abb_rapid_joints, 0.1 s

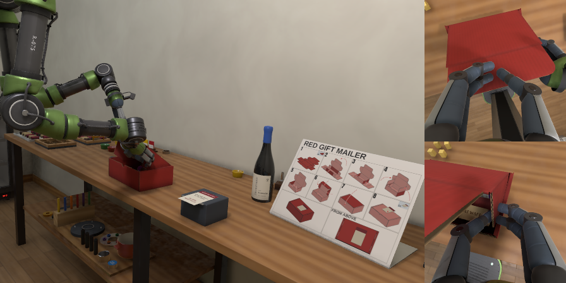R joints 5 -18 102 58 -73 35, 466 -123 118, 68 24 -69, 34 -94 0, 0, tips 0 -7 145, 12 11 146, -12 7 144. L joints -19 -3 119 44 -95 97, 439 8 241, 26 -15 -95, -32 -95 6, 4, tips 0 11 146, 12 -10 146, -12 -10 146. Torso joints 791. Base. Camera -245 -1219 463, 69 70 -19, 72 -69 7
T_ROB_R: MoveAbsJ [4.8,-17.8,102.2,58.1,-73.2,35.4], vmax, fine, tool0;
T_ROB_R: g_MoveTo 0.0;
T_ROB_R: Set_thumb [0.0,-7.0,144.5];
T_ROB_R: Set_index [11.5,10.8,146.0];
T_ROB_R: Set_middle [-11.5,6.8,143.8];
T_ROB_L: MoveAbsJ [-19.0,-3.4,118.9,43.5,-95.2,97.0], vmax, fine, tool0;
T_ROB_L: g_MoveTo 3.8;
T_ROB_L: Set_thumb [0.0,10.9,145.6];
T_ROB_L: Set_index [11.5,-10.0,146.5];
T_ROB_L: Set_middle [-11.5,-10.0,146.5];
Set_torso [790.7];
Set_base [0.0,0.0,0.0];

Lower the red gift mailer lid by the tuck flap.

T_ROB_R: MoveAbsJ [4.7,-17.5,101.7,57.9,-73.8,35.4], vmax, fine, tool0;
T_ROB_R: Set_thumb [0.0,6.6,138.0];
T_ROB_R: Set_index [11.5,-12.7,135.1];
T_ROB_R: Set_middle [-11.5,2.8,141.8];
T_ROB_L: MoveAbsJ [-21.5,-5.0,117.9,43.1,-91.3,96.9], vmax, fine, tool0;
T_ROB_L: Set_thumb [0.0,11.0,145.6];
T_ROB_L: Set_index [11.5,-10.4,147.0];
T_ROB_L: Set_middle [-11.5,-9.9,146.5];
Set_base [0.0,-0.2,0.0];
